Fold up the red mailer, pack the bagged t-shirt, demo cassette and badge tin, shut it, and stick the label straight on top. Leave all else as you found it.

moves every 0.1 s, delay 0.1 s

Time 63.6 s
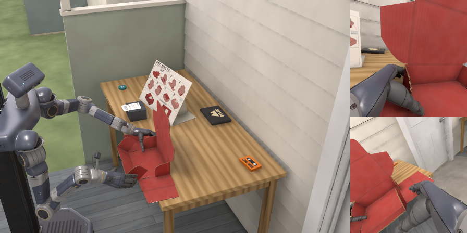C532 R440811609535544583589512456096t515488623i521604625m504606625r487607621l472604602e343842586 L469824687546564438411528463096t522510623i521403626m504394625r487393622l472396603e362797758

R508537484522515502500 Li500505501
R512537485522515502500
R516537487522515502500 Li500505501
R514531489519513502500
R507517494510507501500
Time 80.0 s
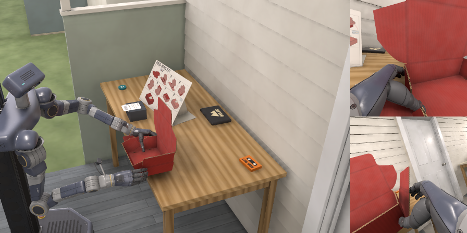C532 R457810614565533568574453452067t514506624i521587625m504589625r488585621l473583611e336843593 L469824687547563438412528461094t527509623i520405626m504394625r487393622l472396603e362798758

hold
Li502504501
hold
Li502505501
Rt502500500 Li502506501
hold
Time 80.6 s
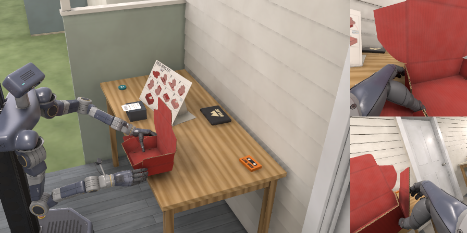C532 R457810613565533568574453452070t513504624i521589625m504589625r488585621l473583611e336843593 L469824687547563438412527461095t527509623i520404626m504394625r487393622l472396603e362798758

Li502506502
Ri500501500 Li502506502
Li502505501
Li502506501
Li502504500
hold
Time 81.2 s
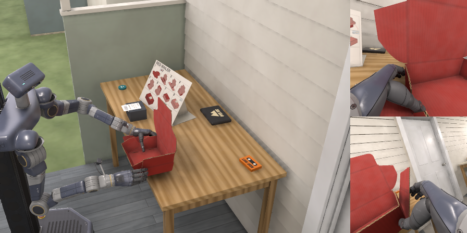C532 R457810613565533568574453452071t513503624i520589625m504589625r488585621l473583611e336843593 L469824687547563438412528461095t527509623i521404627m504394625r487393622l472396603e361798758

Li501504501
Li501506502
hold
Li501505501
Li501505501
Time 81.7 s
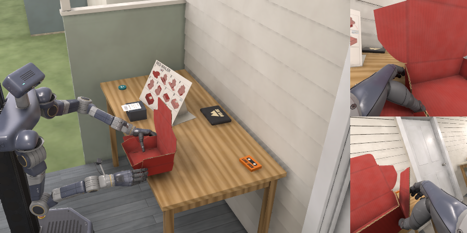C532 R457810613565533568574453452071t513503624i520590625m504589625r488585621l473583611e336843593 L469824687546563438412527462095t527509623i521403627m504394625r487393622l472396603e362798758

Li501504500
hold
Li501503501
Li501505502
hold
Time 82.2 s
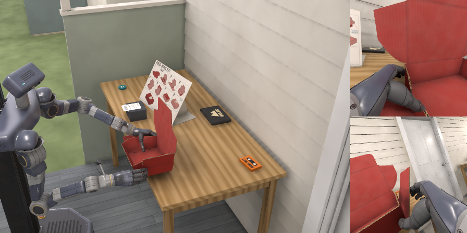C532 R457810613565533568574453452071t513503624i520590625m504589625r488585621l473583611e336843593 L469824687546564438412527462095t527508623i521402626m504394625r487393622l472396603e362798758

Li501505501
hold
Li501504500
hold
hold
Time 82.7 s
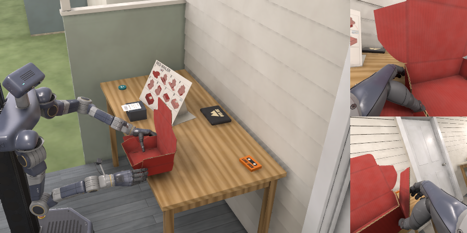C532 R457810613565533568574453452071t513503624i520590625m504589625r488585621l473583611e336843593 L469824687546563438412527462095t526508623i521403626m504394625r487393622l472396603e362798758

hold
Li501503501
hold
Li501504501
hold
Li502505501
hold
Li502505501
R500499502498498500500t502499501i501502501m500502501r500502501l499505498
R499498505496495499500t502492501i501508501m500509501r500511501l499513496 Lt486500499
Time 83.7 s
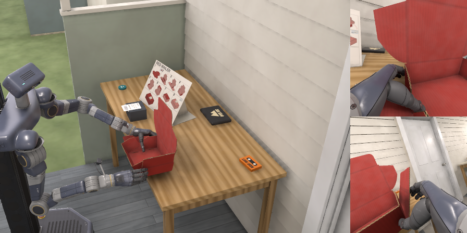C532 R457810614565533568574453452071t513503624i520590625m504590625r488585621l473583611e336843593 L469824687546564438412527462094t526508623i521404626m504394625r487393622l472396603e362797758

R499499506494493499500t502487500i501510500m500514500r500518501l499519493
R499499506494492499500t502488498i501510499m500514499r500514499l499517493e508499490
R499498506494492498500t503492498i501509498r500510499e508499489
R499498506494493498500t503496499i501508498r500505499l500505497e508499490
R498498507494493499500t503498499i501505498l500502499e509499491 Lt492501499i500504501
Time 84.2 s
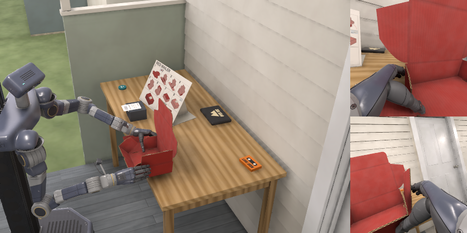C532 R456809616557539572578448466096t514488623i520604625m504606625r488603622l472603603e339843589 L469824686546564438411527462094t526508623i521404626m504394625r487393622l472396603e362797758

R498499506495493499500t502499500 Lt488500499
R499501500499497501500r500501500
R499504491504503503500t502502501i501502499 Li500505501
R498506486507508505500t500502501 Li500506501
R497506485508509505500
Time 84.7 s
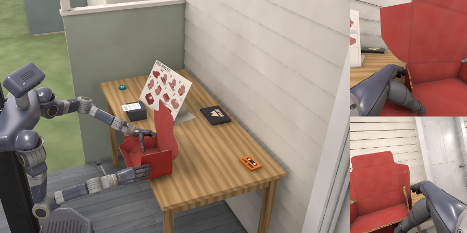C532 R456810616553541574581449471096t517485622i521606624m504606625r487607621l472604602e341843587 L469825686546564438411528463094t525508623i521404626m504394625r487393622l472396603e362797758

R498507485510508505500t499503501 Li500505501
R500508486512506505500i501504499 Li500503501
R500508488513505505500
R500509488514504505500i501503499
R500509488515503505500
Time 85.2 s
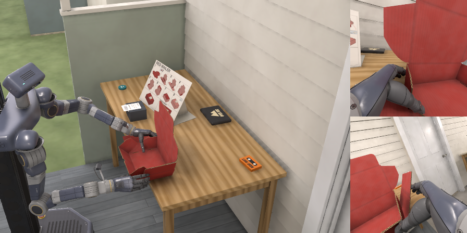C532 R455814609559530575580465451096t516488623i521609623m504606625r487607621l472604602e335843593 L469825686546564438411528463094t525508623i521404627m504394625r487393622l472396603e362798758

R501509489515503504500t499501500i501499500 Li499503500
R500507492511503503500i500497501
Ri499498501
Ri499498501 Li500503501
Rt500499500 Li500504501
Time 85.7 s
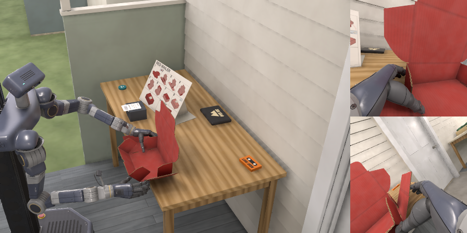C532 R456817605561519577579480442096t515488623i521607624m504606625r487607621l472604602e333843596 L469825686546564438411528463094t525508623i520404626m504394625r487393622l472396603e362798758

hold
Li501503500
Li501503501
R499499501 Li501503501
Li501504501
Li501504500
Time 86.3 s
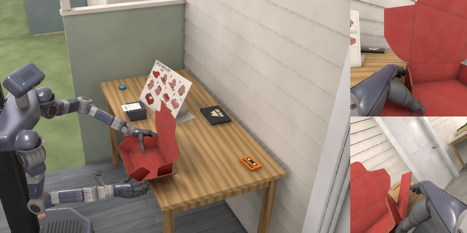C532 R456817605561520577579480442096t514487623i521606624m504606625r487607621l472604602e333843596 L469825686546564438411528463095t525508623i521403626m504394625r487393622l472396603e362798758

Rt501501500
Li500503501
Li500502501
Rt502501500
hold
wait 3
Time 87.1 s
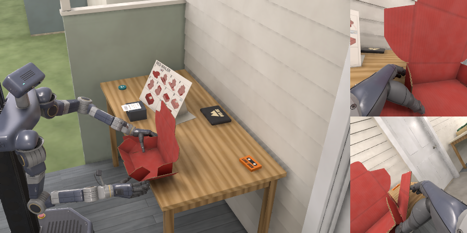C532 R456817605561520577579480443096t515488622i521606624m504606625r487607621l472604602e333843596 L469825686546564438411528463095t525508623i520403626m504394625r487393622l472396603e362798758

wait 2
Rt501501500 Li501503501
Rt501502500 Lt488501499
Rt502502500
Rt502503501
hold
Rt501503501 Li501503500
